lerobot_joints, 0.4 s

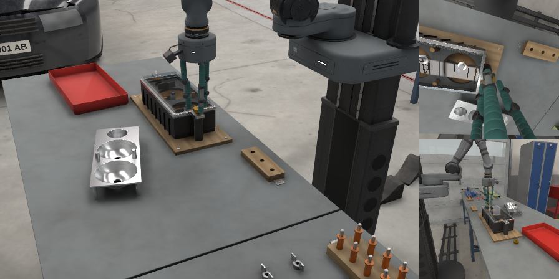R joints -11 24 26 136 -4 21 105, 471 -28 122, 1 1 -100, -82 57 0, 37. Torso joints 867. Base. Camera 946 1074 667, -37 -80 -48, -91 42 0
{"j1.pos": -10.9, "j2.pos": 24.0, "j3.pos": 25.7, "j4.pos": 136.2, "j5.pos": -4.0, "j6.pos": 20.6, "j7.pos": 105.2, "grip.pos": 29, "t1.pos": 867.2, "forward.pos": 0.0, "left.pos": 0.0, "turn_left.pos": 0.0}

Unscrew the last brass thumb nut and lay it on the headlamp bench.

{"j1.pos": -14.1, "j2.pos": 28.8, "j3.pos": 27.2, "j4.pos": 135.6, "j5.pos": -3.7, "j6.pos": 19.5, "j7.pos": 122.5, "grip.pos": 13, "t1.pos": 867.3, "forward.pos": 0.0, "left.pos": -0.1, "turn_left.pos": 0.0}
